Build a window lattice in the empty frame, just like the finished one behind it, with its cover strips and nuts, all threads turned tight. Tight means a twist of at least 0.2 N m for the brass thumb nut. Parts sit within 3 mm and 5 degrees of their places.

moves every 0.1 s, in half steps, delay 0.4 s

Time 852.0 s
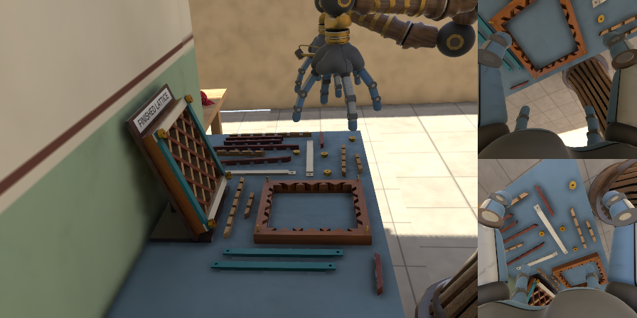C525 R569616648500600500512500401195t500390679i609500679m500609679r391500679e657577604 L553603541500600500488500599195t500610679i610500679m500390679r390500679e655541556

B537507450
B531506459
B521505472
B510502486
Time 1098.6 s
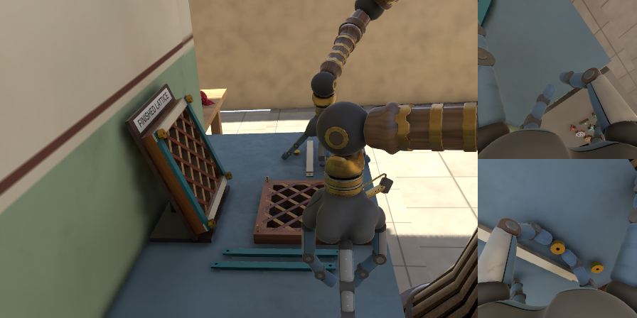C525 R560677615500600500471500404032t500474663i644500659m500526663r359500662e616558688 L534636412500600500599500485019t500519679i644500659m500481679r354500658e629549373

R498460504500512500500
R494462508500532500500
R489468512500548500500
R485476517500556500500
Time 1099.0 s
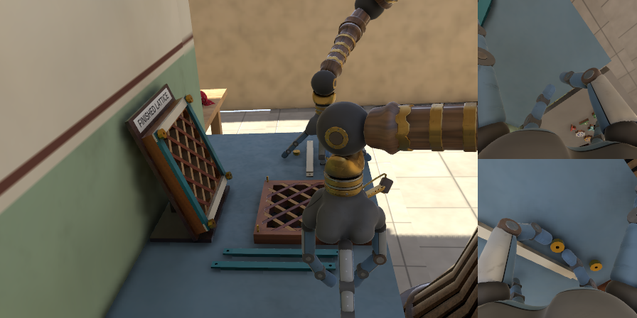C525 R560674615500600500471500404033t500474663i646500658m500526663r355500658e616556689 L534636412500600500599500485019t500519679i644500659m500481679r354500658e629549373

R482486520500558500500
R481494521500560500500e522528495
R479498522500560500500
R479502522500558500500
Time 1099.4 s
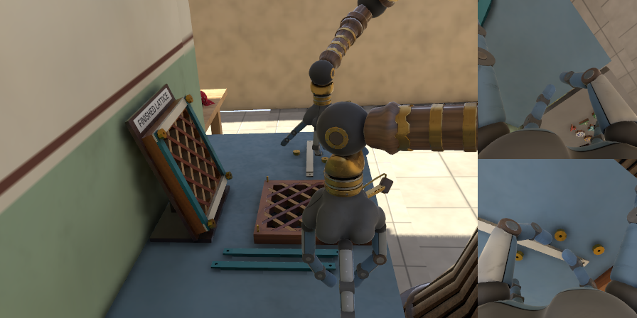C525 R558667617500600500446500416033t500474663i646500658m500526663r354500657e621558691 L534636412500600500599500485019t500519679i644500659m500481679r354500658e629549373

R481506521501556502500
R484512518501556502500
R487520516500550500500
R490524510500538500500
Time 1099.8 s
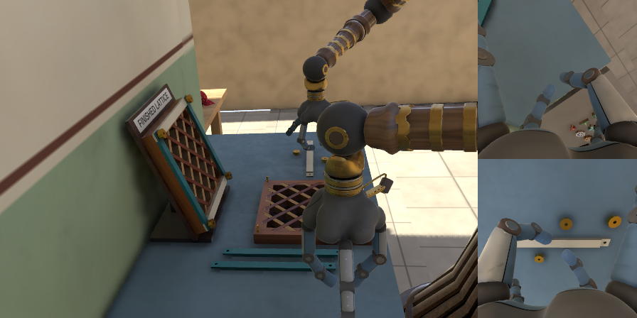C525 R553665622500600500414500449033t500474663i646500658m500526663r354500657e626565689 L534636412500600500599500485019t500519679i644500659m500481679r354500658e629550373

R494524508501524502500e503520487
R498522504501510502500e499510493
R501516502e499506496
Re499502498
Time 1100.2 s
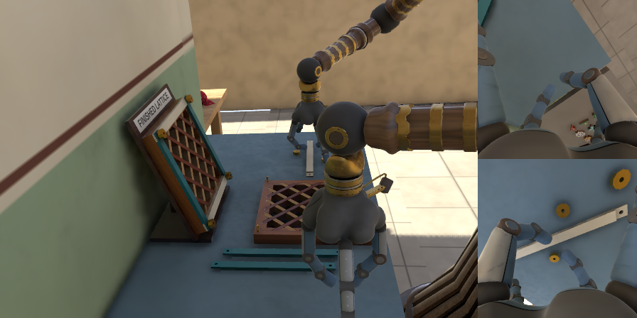C525 R549669625501600499401501487033t500474663i646500658m500526663r354500657e630574685 L534636412500600500599500485019t500519679i644500659m500481679r354500658e629550373

hold
hold
R503514500t500505500m500495500
R501528502
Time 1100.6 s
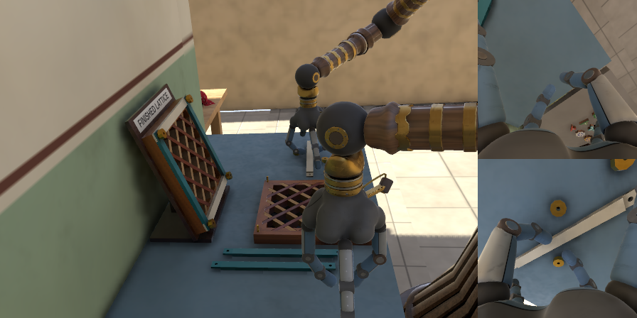C525 R549673626500600500400500495033t500474663i646500658m500526663r354500657e630575684 L534636412500600500599500485019t500519679i644500659m500481679r354500658e629550373

R500524500t500505500m500495500
R502512499t500505500m500494500
R503504500t500505500m500495500
Rt500501499m500498499
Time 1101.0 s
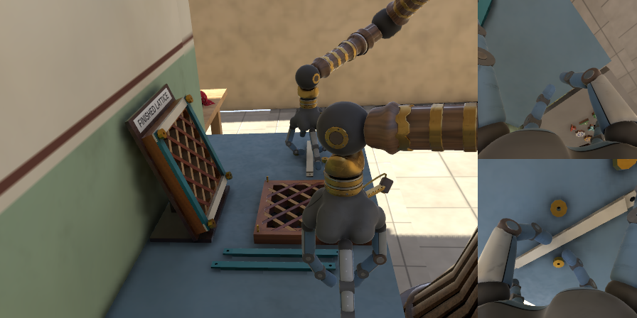C525 R549675626500600500400500495028t500476663i646500658m500524663r354500657e630576683 L534636412500600500599500485019t500519679i644500659m500481679r354500658e629550373

Rt500503496i496500504m500494495r505500504
Rt500505495i492500506m500491493r507500506
Ri492500506m500491493r508500506
Rt500506496i492500506m500491494r508500506
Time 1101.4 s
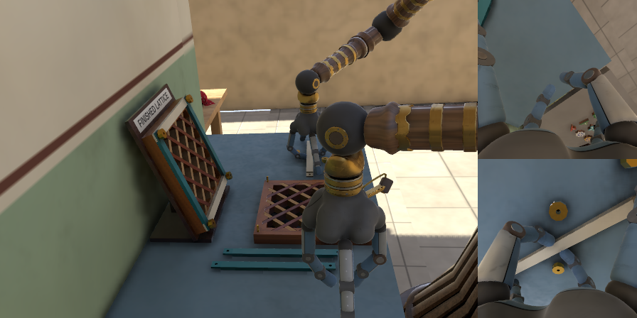C525 R548677626500600500400500495020t500481664i646500658m500520664r354500657e630577683 L534636411500600500599500485019t500519679i644500659m500481679r354500658e629550373

Ri502501498r498500498
Ri502501498m500493496r498500498
Rr498499498
Ri502500498r498500498
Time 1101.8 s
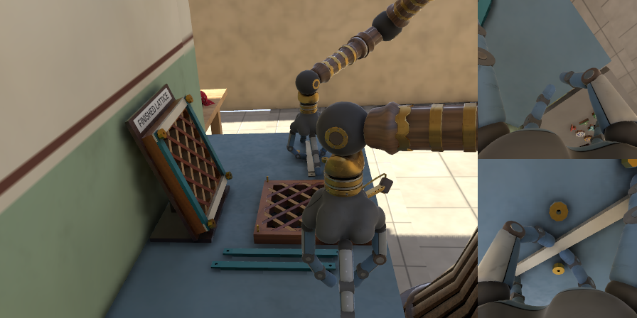C525 R548678626500600500400500495019t500481662i639500663m501519662r361500663e630577683 L534636412500600500599500485019t500519679i644500659m500481679r354500658e629550373

Ri502500498m499493496r498500498
Ri502500498r498500498
hold
hold
hold
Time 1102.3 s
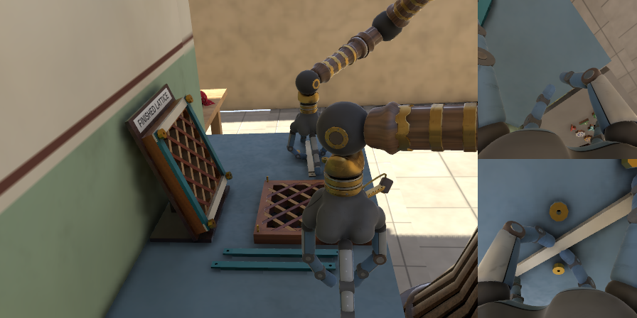C525 R549678626500600500400500495019t500481662i641500661m501519662r358500660e630577683 L534636412500600500599500485019t500519679i644500659m500481679r354500658e629550373

hold
R501496502
R501492502
R503486500
R503478500
R500462500
R499448496
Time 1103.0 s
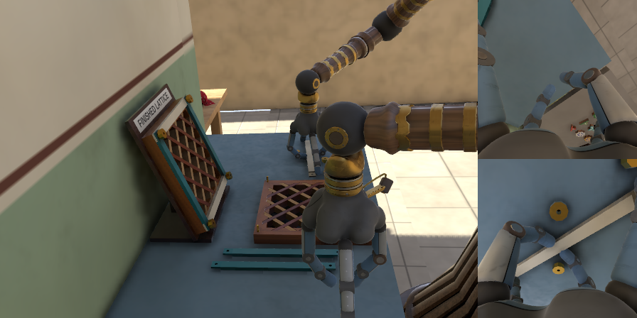C525 R548677626500600500400500495019t500481662i642500660m501519662r357500659e631577683 L534636412500600500599500485019t500519679i644500659m500481679r354500658e629550373

R491434479e477478506
R477428456500502500500e456480497
R464444431e434494476
R458470413e422510458
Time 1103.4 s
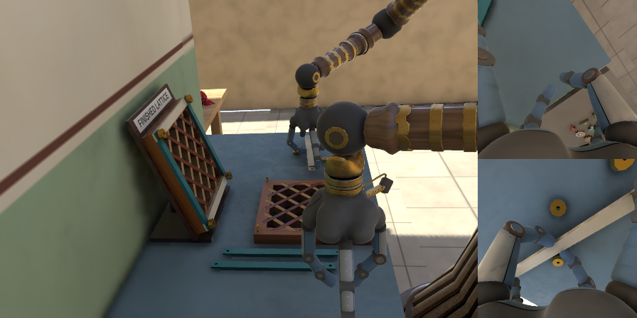C525 R548669625500600500400500495019t500481662i642500660m501519662r357500659e631574685 L534636412500600500599500485019t500519679i644500659m500481679r354500658e629550373

R455488403500502500500e416516444
R452496403e418516438
R452500403500502500500e422516432
R453500404e425512430
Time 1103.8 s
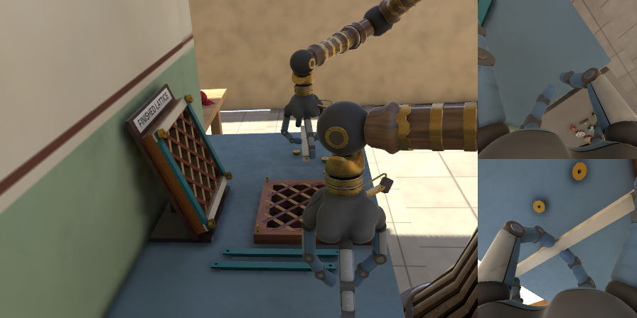C525 R541657611500600500400500496019t500481662i642500660m501519662r357500659e617573680 L534636412500600500599500485019t500519679i644500659m500481679r354500658e629550373

R453498404500502503500e429508429
R453498404e432504426
R453500404498502501500e434502422
R451500405498502501500e436498418
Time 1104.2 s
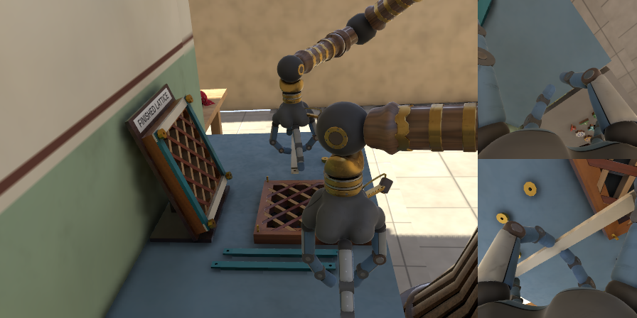C525 R530657590501600500400501498019t500481662i642500660m501519662r357500659e599576665 L534636411500600500599500485019t500519679i644500659m500481679r354500658e629550373

R451498405e441494414
R451498405498502504500e444490412
R451500405e447486409
R454504411500502503500e451484408
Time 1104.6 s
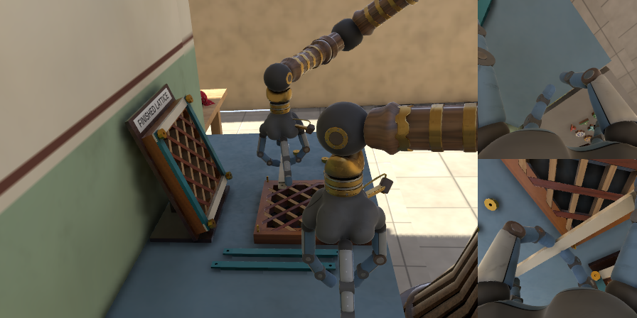C525 R518657568502600500400502499019t500481662i642500660m501519662r357500659e584576647 L534636411500600500599500485019t500519679i644500659m500481679r354500658e629550373

R459512425
R469522443
R482524468
R493522488
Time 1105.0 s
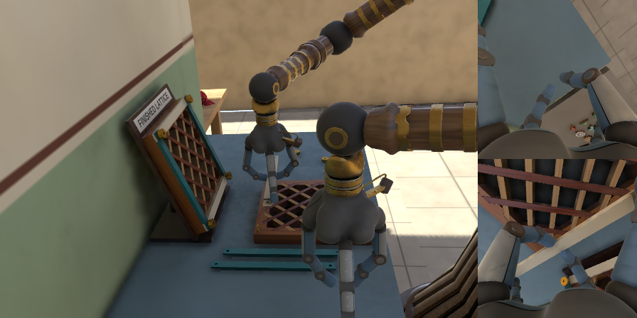C525 R507658546501600501400501501019t500481662i642500660m501519662r357500659e571573627 L534636411500600500599500485019t500519679i644500659m500481679r354500658e629550373

R497514500
hold
hold
hold
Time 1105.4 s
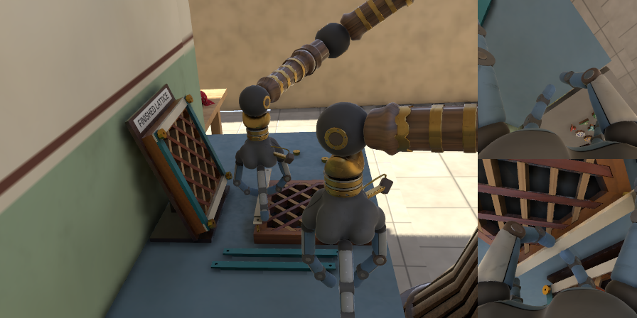C525 R503663537501600501400501501019t500481662i642500660m501519662r357500659e568573615 L534636411500600500599500485019t500519679i644500659m500481679r354500658e629550373

R503500503498500501500
R504502505496500501500
R502506506
R503508503
